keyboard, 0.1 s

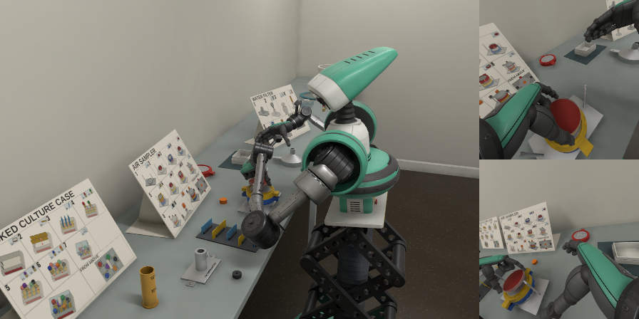R 136 648 1842, -27 57 -77, -94 0 33, 96, tips 15 -25 115, 21 119 116, 4 119 118, -13 120 113, -28 116 93. L 72 722 1632, 30 91 29, 70 0 -72, 59, tips 15 4 125, 16 -95 126, 6 -45 62, -10 -42 56, -22 -42 51. Base. Camera 828, 0 36 93, 100 1 0

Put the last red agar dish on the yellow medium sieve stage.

L> d1 f4 s1 x15
